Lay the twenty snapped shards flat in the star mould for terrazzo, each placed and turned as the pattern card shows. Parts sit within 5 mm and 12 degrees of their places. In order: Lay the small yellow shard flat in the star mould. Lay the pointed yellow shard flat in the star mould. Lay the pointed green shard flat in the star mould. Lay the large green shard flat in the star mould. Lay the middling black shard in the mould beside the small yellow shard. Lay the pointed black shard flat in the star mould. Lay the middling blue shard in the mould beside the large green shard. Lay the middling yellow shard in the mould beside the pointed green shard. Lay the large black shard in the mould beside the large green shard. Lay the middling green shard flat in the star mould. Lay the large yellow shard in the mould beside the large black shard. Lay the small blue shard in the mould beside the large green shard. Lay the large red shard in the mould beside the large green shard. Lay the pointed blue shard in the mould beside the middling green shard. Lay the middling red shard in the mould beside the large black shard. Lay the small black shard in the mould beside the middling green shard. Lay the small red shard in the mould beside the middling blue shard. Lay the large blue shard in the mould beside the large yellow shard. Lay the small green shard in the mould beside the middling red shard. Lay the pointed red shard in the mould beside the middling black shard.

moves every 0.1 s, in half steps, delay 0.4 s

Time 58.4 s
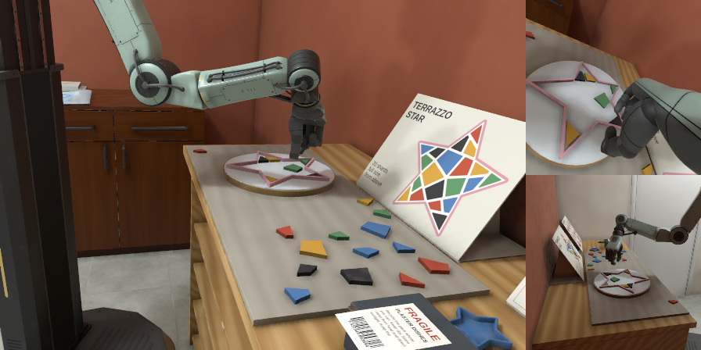C520 R533577504500600500535500594021t522529629i522584631m508553589r487548580e445534492

B500500445
B500500442
B500500439
B500500437
B500500434
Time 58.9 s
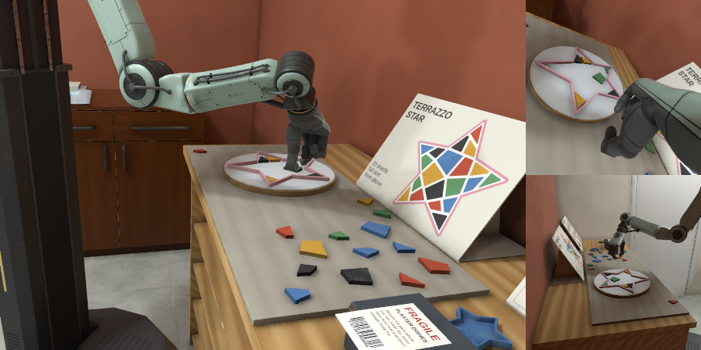C520 R531577479500600500550500587021t522529629i522584631m508553589r487548580e442534482

B500500433
B500500432
B500500431
B500500432
B500500432
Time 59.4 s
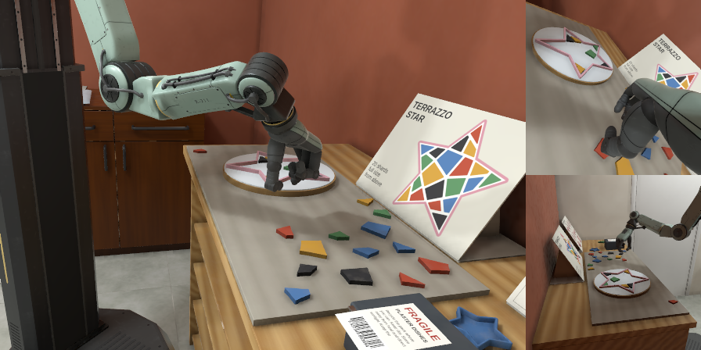C520 R521577445500600500569500573021t522529629i522584631m508553589r487548580e435534469

B500500433
B500500435
B500500437
B500500439
B500500442
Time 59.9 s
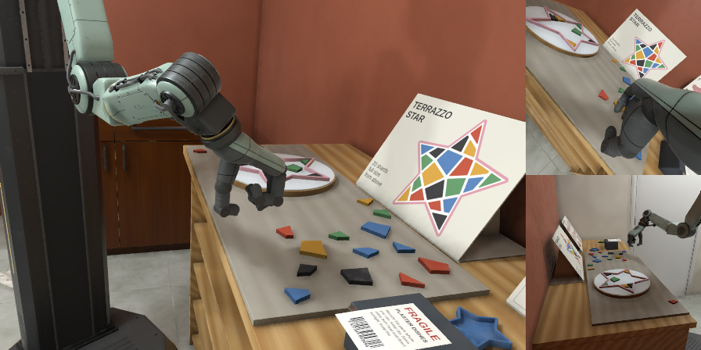C520 R500577411500600500585500552021t522529629i522584631m508553589r487548580e424534456

B500500445
B500500449
B500500454
B500500459
B500500463
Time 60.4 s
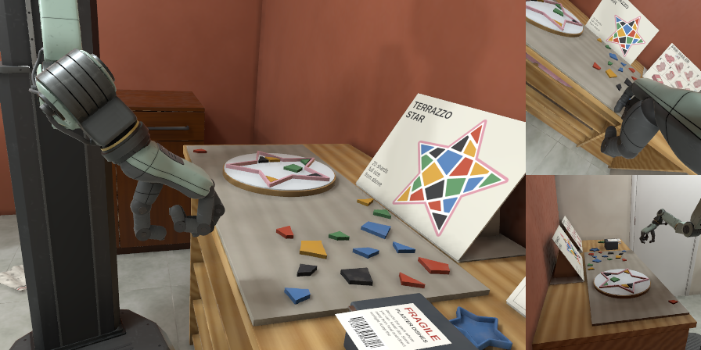C520 R475577386500600500595500530021t522529629i522584631m508553589r487548580e411534448

B500500468
B500500473
B500500480
R503500500 B500500485
B500500491
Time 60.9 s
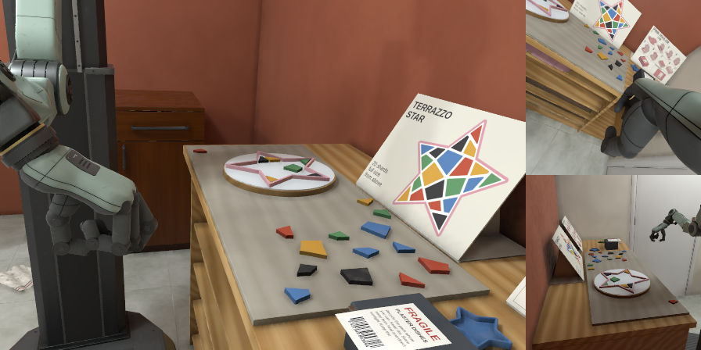C520 R453577372500600500599500513021t522529629i522584631m508553589r487548580e401534444

B501500497
B507500500
B518500501
B530500501
R502504493 B540500500
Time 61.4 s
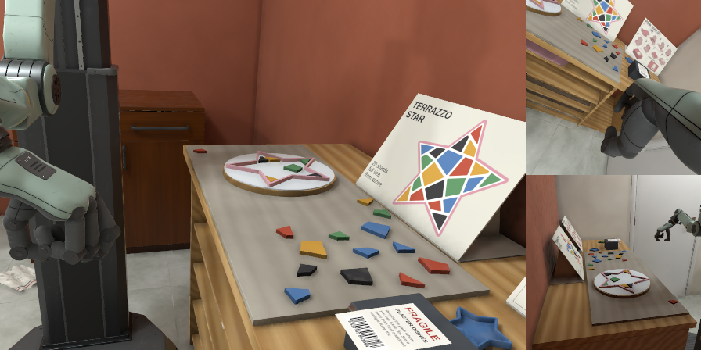C520 R443577367500600500600500506021t522529629i522584631m508553589r487548580e397534443

B548500500
B553500500
B555500501
B554500501
B551500500
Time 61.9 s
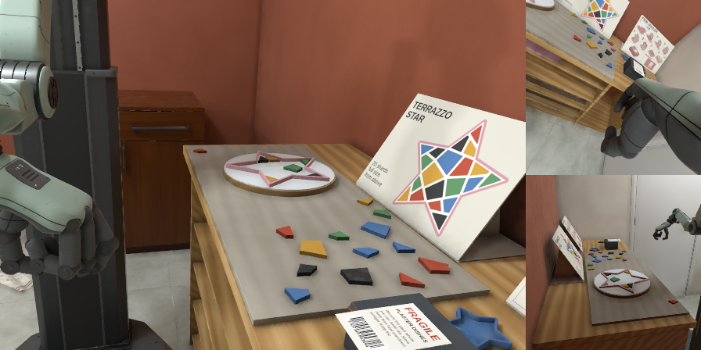C520 R446577356500600500600500506021t522529629i522584631m508553589r487548580e400534431

B545500500
B535500500
B524500500
B513500500
B504500503
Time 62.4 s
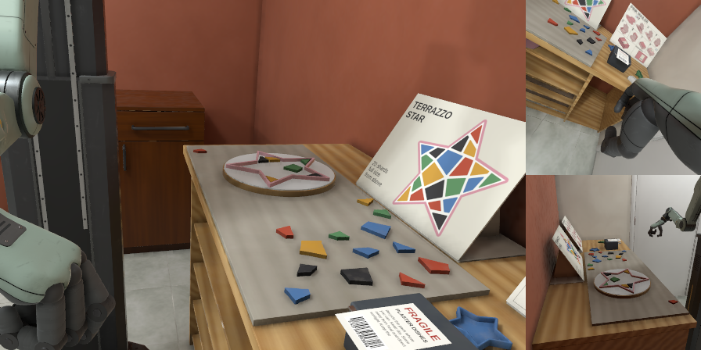C520 R455577327500600500600500506021t522529629i522584631m508553589r487548580e408534403

B499500510
B499500520
R503500500 B500500530
B500500539
B500500546
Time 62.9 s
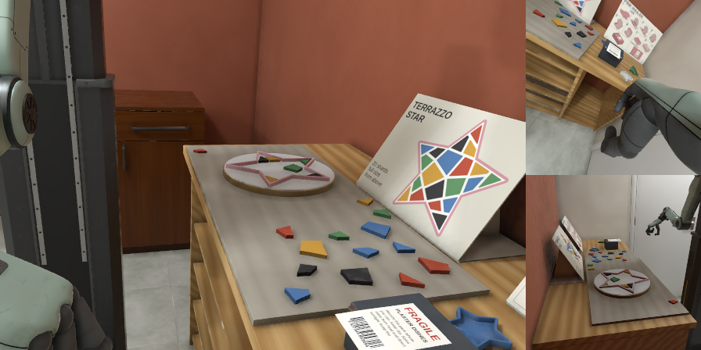C520 R458577316500600501600500506021t522529629i522584631m508553589r487548580e411534392

R501500502 B500500552
B500500558
B500500562
B500500563
B500500563
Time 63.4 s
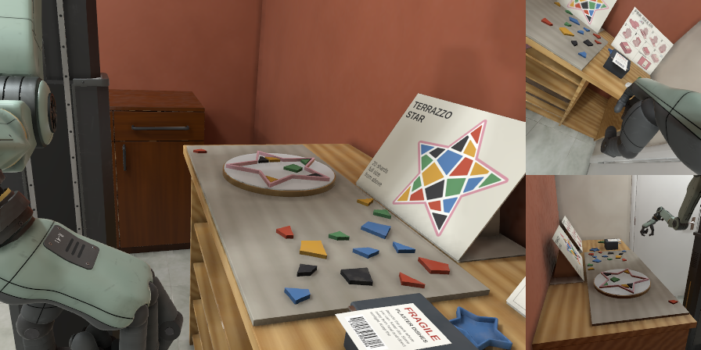C520 R475577325500600500598500519021t522529629i522584631m508553589r487548580e419534394

B500500562
B500500559
B500500555
B500500549
B500500541
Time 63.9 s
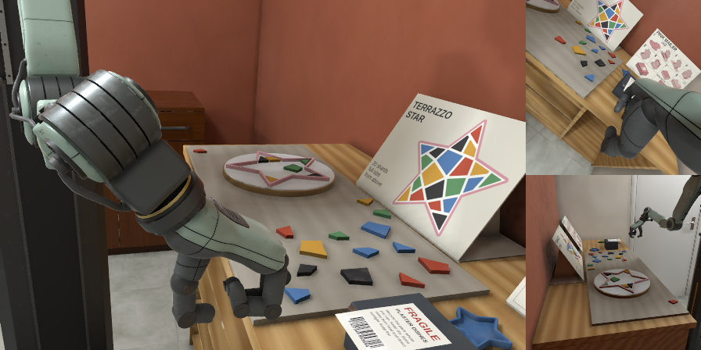C520 R503577346500600500591500541021t522529629i522584631m508553589r487548580e432534401

B500500533
B500500524
B500500514
R498500497
hold
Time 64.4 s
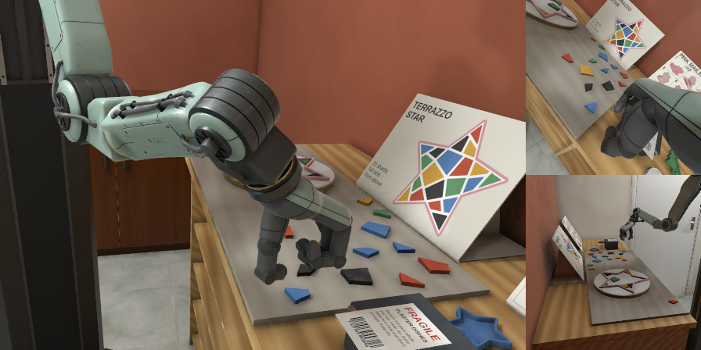C520 R522577370500600500581500558021t522529629i522584631m508553589r487548580e442534409

hold
hold
hold
R500502503500502500500i500501500
R500504503500506500500
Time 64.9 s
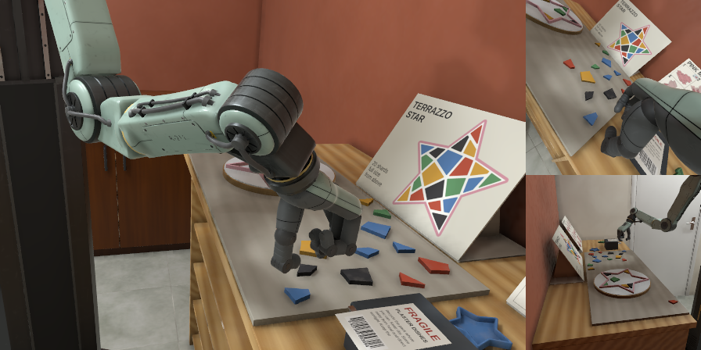C520 R525577375500600500578500562021t522529629i522584631m508553589r487548580e444534411

R496512505500514500500
R496522508500524500500
R494530512500532500500
R493534515499536498500
R493536515499534498500
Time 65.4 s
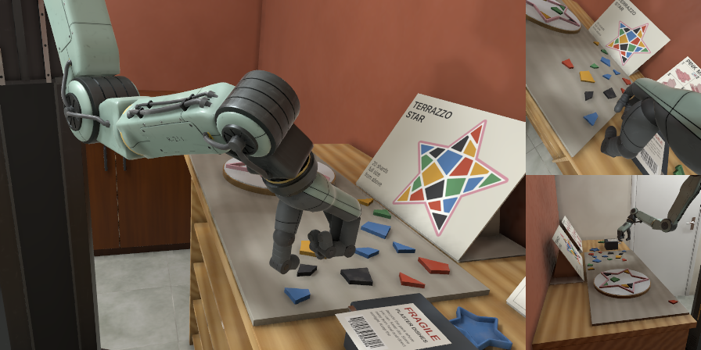C520 R525578376500600500580500559021t522529629i522584631m508553589r487548580e443534412

R494536512500528500500
R496532505498518501500
R498526504499508498500
R500516503499502498500
R500508500
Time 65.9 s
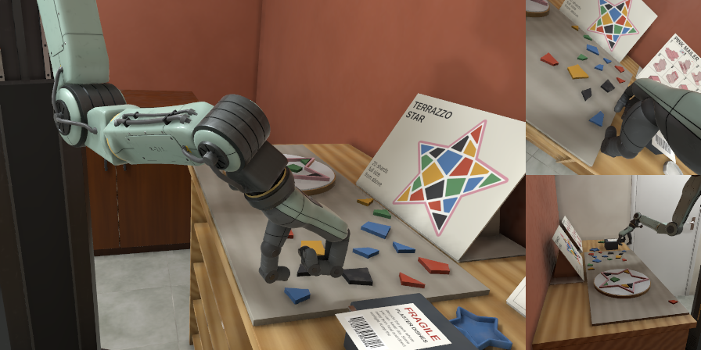C520 R524587379500600500594500533021t522529629i522585631m508553589r487548580e434539421

hold
hold
hold
R506510508
R510520517
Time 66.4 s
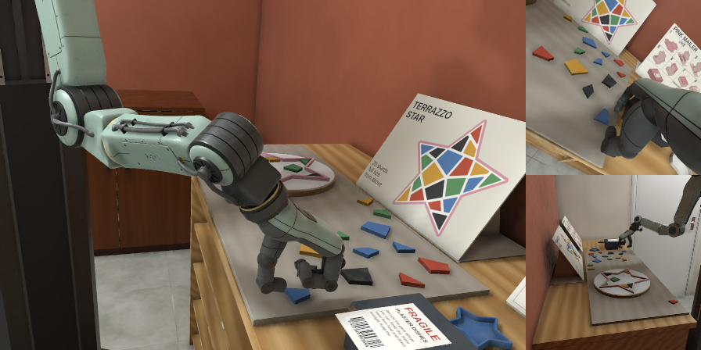C520 R523592380500600500596500527021t522529629i522585631m508553589r487548580e432540424

R510524517
R508522511
R504518505
R501510502t500502500i500498500
R500504500t500505500i500494500
Ri501495500
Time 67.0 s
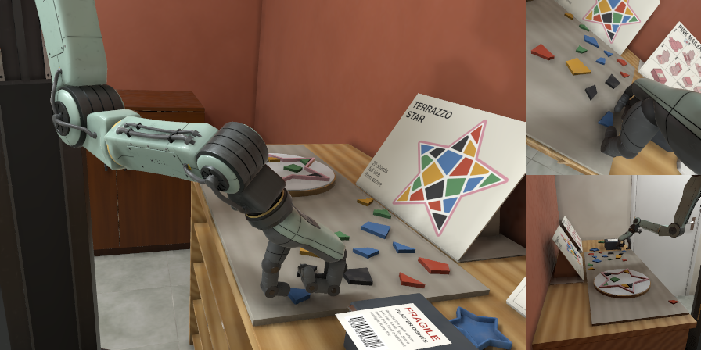C520 R525596382500600500596500527021t522529629i522585631m508553589r487548580e432540425

Ri501494500
Rt500498500i500497500
Rt500499499i500498499r500500499
R500500500t501501499i501497498m500500496r500500497
R500492500r500500496
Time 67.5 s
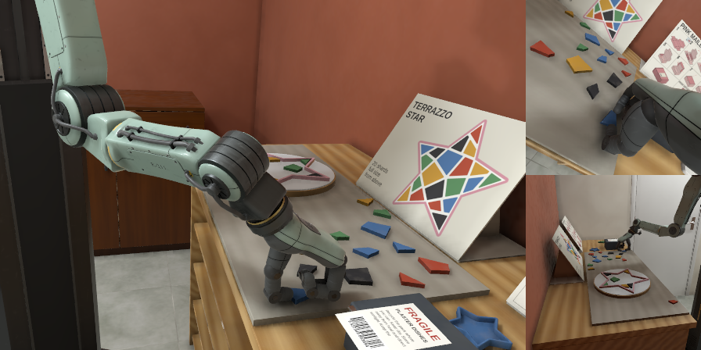C520 R526598383500600500596500527015t522533629i523580631m508553589r487548580e432540425

R500484500t500504499i500497499m500500496r500500496
R500474503t500504499i500496499m500500496r500500496
R502464509m500500496r500500497
R503460525500504500500t500504499i501495499m500500496r500501497
R503460545500510500500t500504498m500500496r500501497
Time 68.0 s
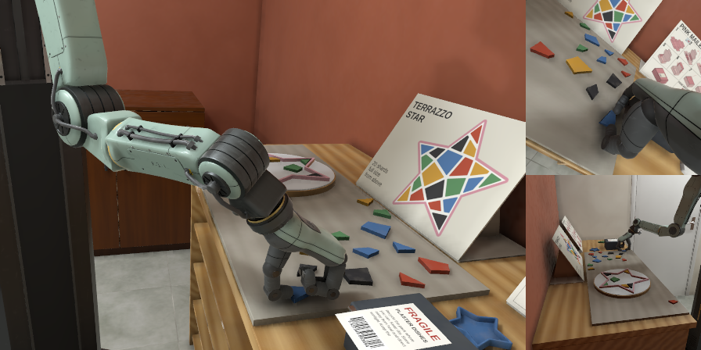C520 R526597383500600500596500527014t523532629i524577630m508553586r487548576e432540425

R505466574500516500500r500501497
R508474598501520502500m500500497r500501497
R509486610501522502500
R510494612502522499500m500501498r500501498
R509500610502522499500
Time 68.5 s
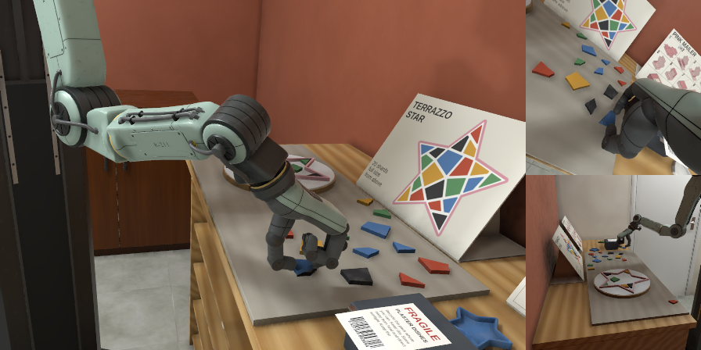C520 R527587390500600500598500522013t523533629i523577631m508553579r487549571e430541428

R510500607502522499500
R508500606502520499500
R508500606500520500500
R510500604500520500500
R510500604502522499500
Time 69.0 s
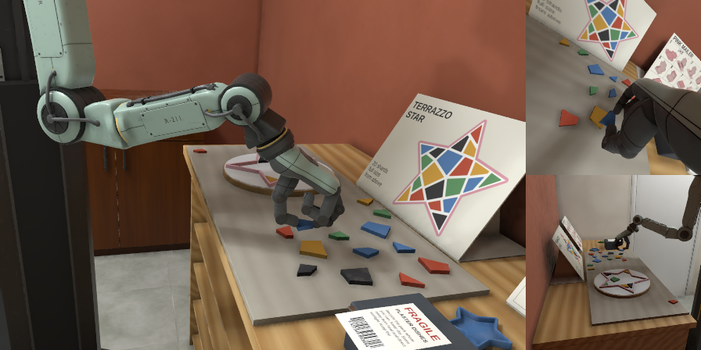C520 R530584420499600500600501501014t523533629i523577631m508554576r487551568e420543438

R510500604502522499500
R510500607502520499500
R509500613503522500500
R511500616503524500500
R512500620500524500500
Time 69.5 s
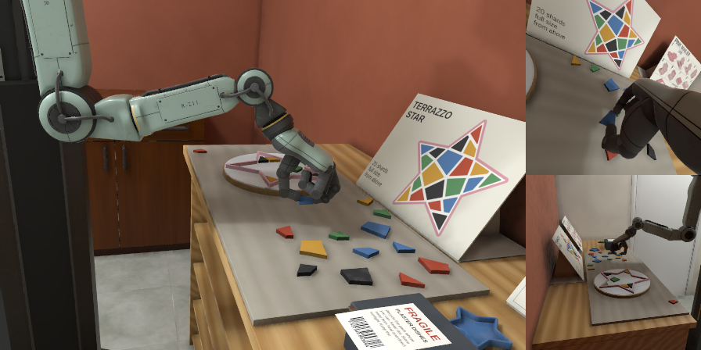C520 R533584449500600499598500480014t523533629i523577631m508554576r487551568e418543441

R511500626500524500500
R511502626503526500500
R512506623503524500500
R511508619501522502500
R508508606501520502500
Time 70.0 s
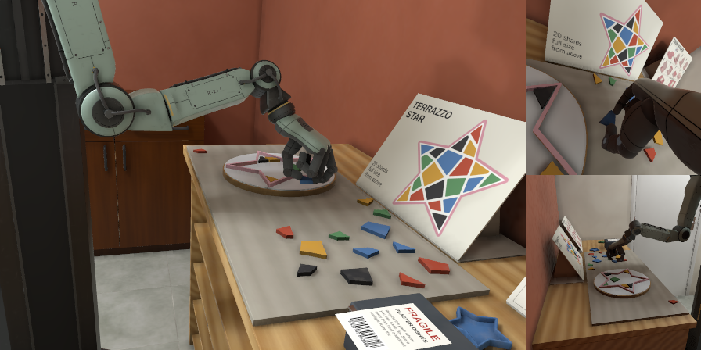C520 R536584482500600499591499459014t523533629i523577631m508554576r487551568e430541449

R506508582500516500500
R503506555502512499500
R503506528503506500500
R503504510
R500502503
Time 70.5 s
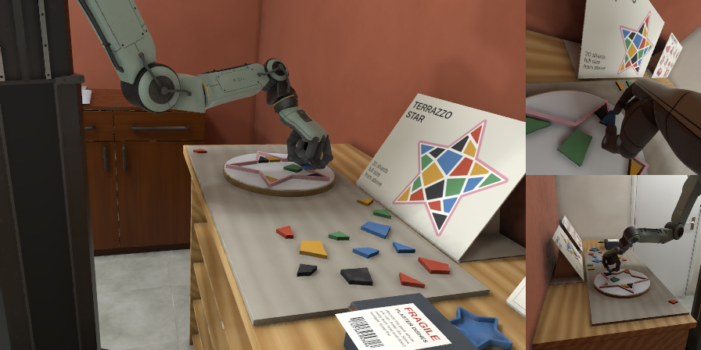C520 R540586513500600499580500440014t523533629i523577631m508554576r487551568e447533470

hold
hold
hold
hold
R499508498
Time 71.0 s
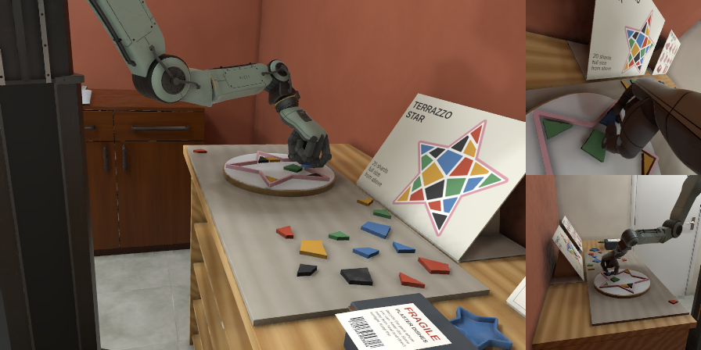C520 R540588519500600500577500437014t523533629i523577631m508554576r487551568e451529477

R497514500500498500500
R496516498
R497514500500498500500
R500510500
R500506500t500503498i501496498r500501500
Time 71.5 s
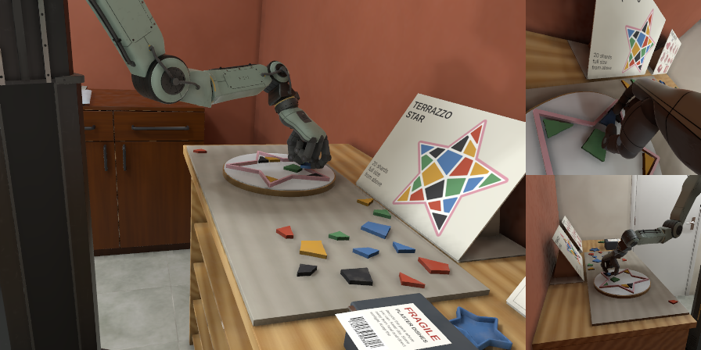C520 R540589519500600500577500437014t523533629i523577631m508554576r487551568e451529476

Rt500501500i500499500
Rt500499500i500501500r500499500
Rr500499500
Rt500499500i500501500
Rt500498500i500502500m500500501r500500501
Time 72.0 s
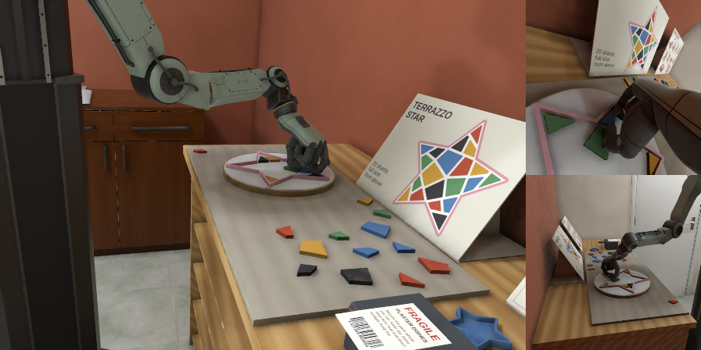C520 R540592519500600500578500438014t523533629i524578631m508554576r487551568e450529476

Ri500503500m500499506r500499506
Rt500500499m500498508r500499506
Rm500499506r500499506
R500496500t500501500m500500503
R500490500
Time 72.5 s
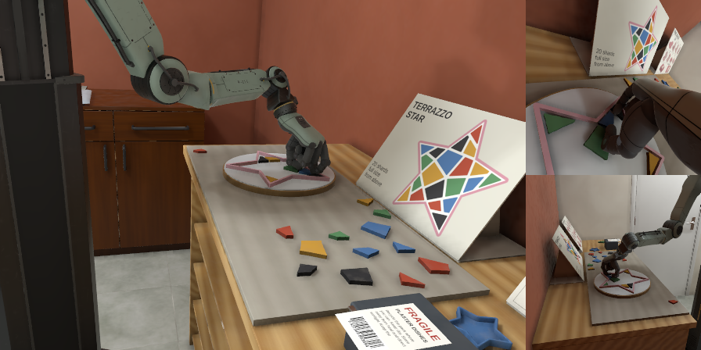C520 R540592519500600500578500438017t523531629i523580631m508554577r487550568e450529476

R500484497i499500499m500500502r500500502
R504480495t500501500i500498499m500500505r500499504
R515478484500504500500
R530478473500506500500t500504499i501496499m499500500r500500499
R547482456500510500500t499500500i499500500m500500501r500500501
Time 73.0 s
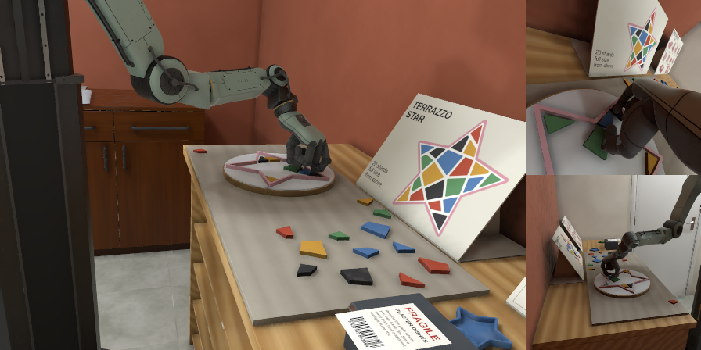C520 R540590519500600500578500438016t523532629i523581631m508553585r487549575e450529476

R562488439500514500500t500502499i500498499m500500499r500501500
R572496429500516500500t499500500i500501500m500500502r500500502
R577506426499518498500
R577514426499518498500i500501501
R571518431500516500500
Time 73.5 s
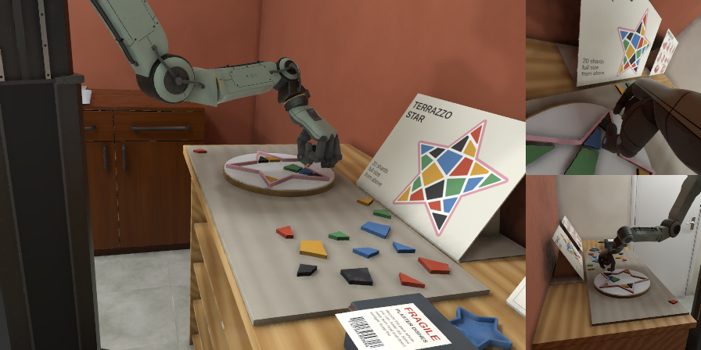C520 R548585511500600500574500433013t523534628i523579630m508552588r487548578e454528475

R557520443499514498500
R542520456499510498500
R524516475500506497500
R512512489
R503508498
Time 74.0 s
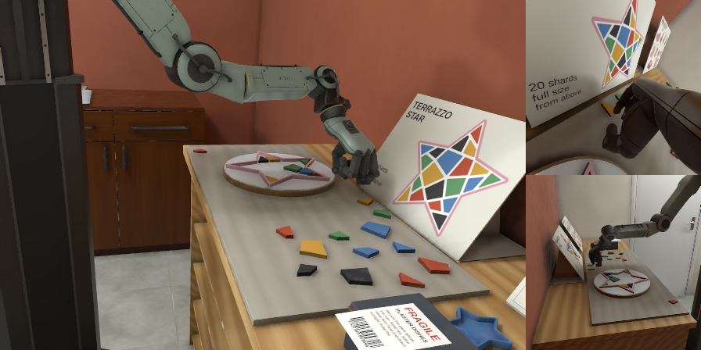C520 R568588491499600500563501422013t522534628i523579631m508552590r487548580e469521472

R502504499
R500502500
hold
hold
hold
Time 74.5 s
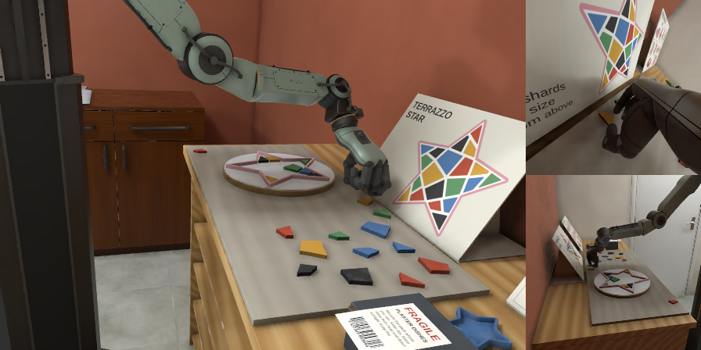C520 R572592486500600500560500420013t522534628i523579631m508552590r487548580e475516471

hold
R498498501
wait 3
R510510497
R518520494498500501500
R518524494
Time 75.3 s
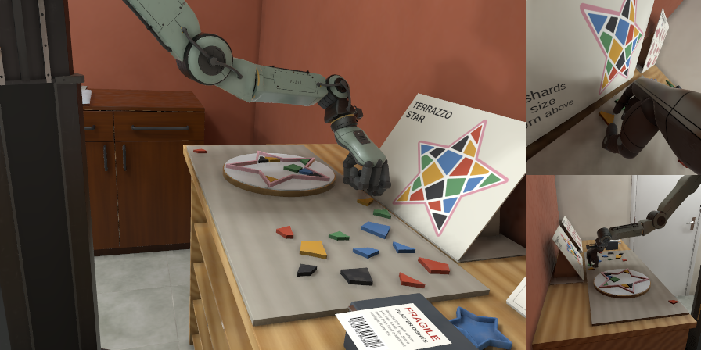C520 R572592486500600500560500420013t522534628i523579631m508552590r487548580e474517471

R512522496
R504516499
R500508500t500501500i500498500
R498502501t500505500i500495500
hold
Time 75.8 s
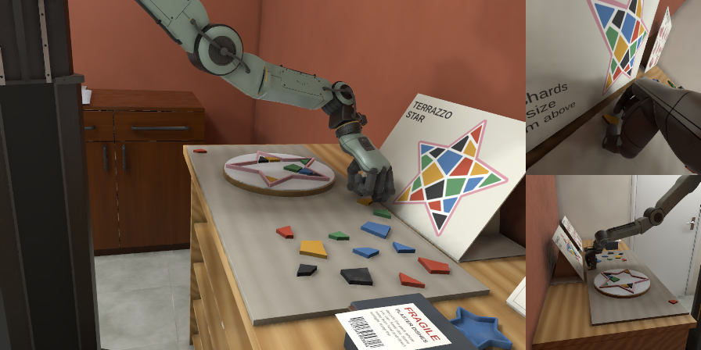C520 R575596485500600499560500420013t522534628i523579631m508552590r487548580e479512472

Ri500495500
Ri500495500
Rt500498500i500498499
Rt501500499i501497498m500500497r500500497
Rt501501498m500499496r500500496
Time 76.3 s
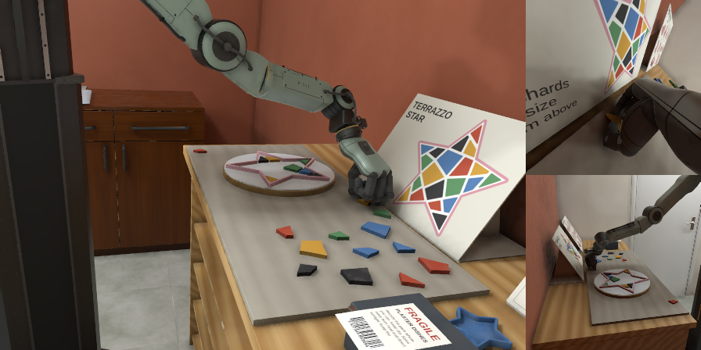C520 R576598485500600500560500420007t522538628i524575631m508552590r487548580e481510473

Rt501504499i501496499m500500496
Rt500504499m500500496r500500496
Rm500500496
Rt500505498m500500496r500500497
Ri500495498m500500496r500501497
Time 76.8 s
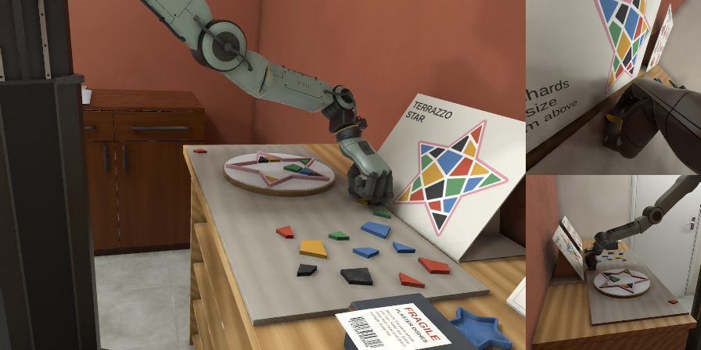C520 R576598485500600500560500420007t523537628i524573630m508552587r487548576e481510473

Rm500500496r500501497
R500492500m500500496r500501497
R500484500
R498472501m500501498r500501498
R494464505
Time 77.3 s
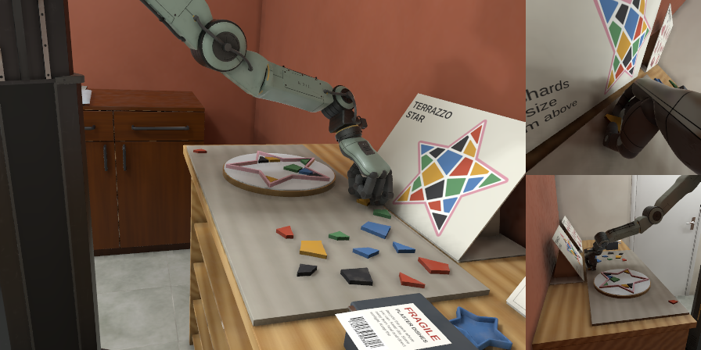C520 R576598485500600500560500420007t522537628i524573631m508552581r487549572e481510473

R483460520
R471460539m500501499r499502499
R452466563500502500500
R436474585
R426486599
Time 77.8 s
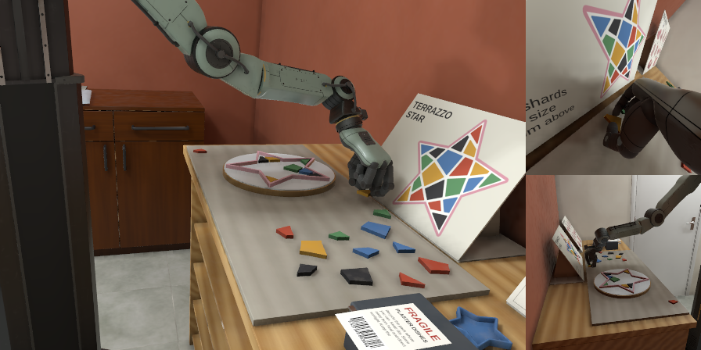C520 R575591486500600500560500420007t522537628i524573631m508553576r487550568e478513472

R422496607500502503500
R418504611501504502500
R418506611
R421508605
R425508597500502503500
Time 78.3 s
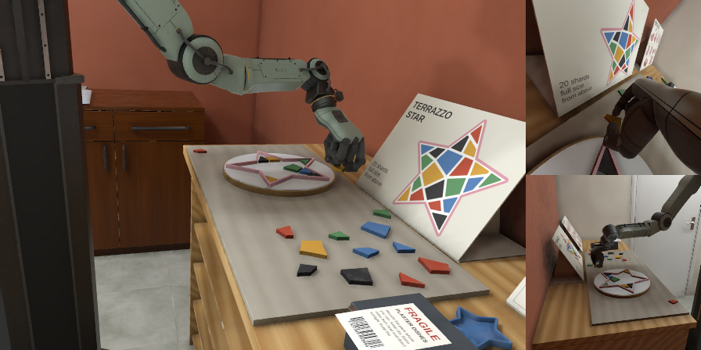C520 R560584507501600500559499419008t522537628i524573631m508554575r486552567e469518479

R439510580
R457508559
R475508533
R487506517
R495504506
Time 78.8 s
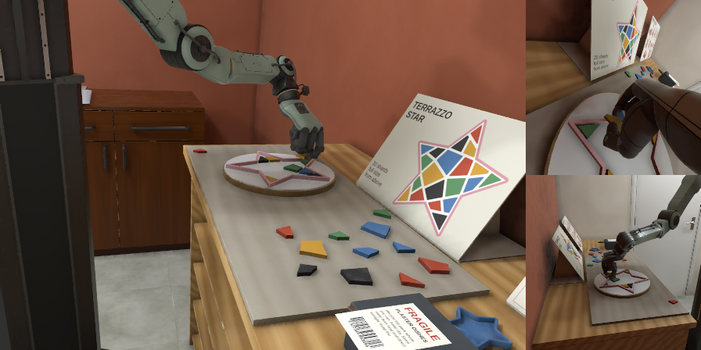C520 R539586536500600500557499418008t522537628i524573631m508554575r486552567e462513494

R498502501
hold
hold
hold
R502500499
